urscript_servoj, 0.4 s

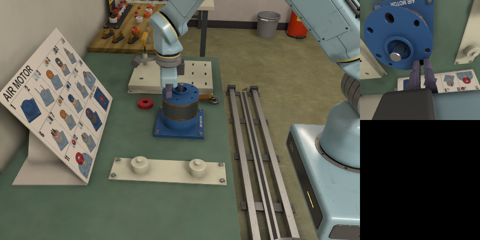R joints -2 40 -30 107 16 48 117, 527 -162 112, 0 0 -100, -10 100 0, 7. Torso joints 586. Base. Camera 463 624 574, 3 -81 -58, -100 -5 2
servoj([-0.0349, 0.6918, -0.5210, 1.8675, 0.2860, 0.8394, 2.0485])
rq_move(229)
set_torso([0.586])
set_base([0.000, 0.000, 0.0000])

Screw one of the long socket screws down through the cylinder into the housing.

servoj([-0.1724, 0.7540, -0.7311, 1.8778, 0.4606, 0.9238, 2.6106])
rq_move(192)
set_base([0.000, 0.000, 0.0001])
